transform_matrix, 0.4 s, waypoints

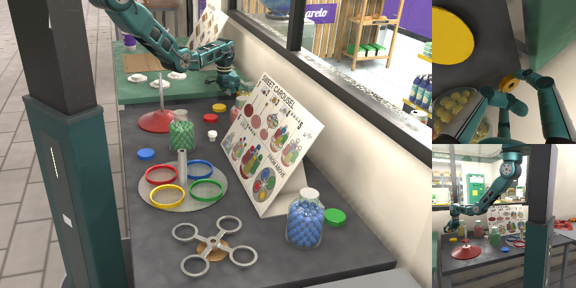R 673 -2 55, 63 -4 -78, 78 -5 63, 46, tips 0 30 107, 27 16 156, -28 16 156. Base. Camera -606 -976 706, 66 57 -49, 65 -76 1
matrix: 0.068 0.776 0.627 0.673 0.998 -0.053 -0.042 -0.002 0.001 0.629 -0.778 0.055; gripper: 0.046; thumb: 0.000 0.030 0.107; index: 0.027 0.016 0.156; middle: -0.028 0.016 0.156
base: 0.000 0.000 0.000

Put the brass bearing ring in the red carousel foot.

matrix: 0.066 0.775 0.628 0.673 0.998 -0.051 -0.041 -0.002 0.001 0.630 -0.777 0.155; gripper: 0.031; thumb: 0.000 0.029 0.106; index: 0.014 0.008 0.152; middle: -0.014 0.008 0.152
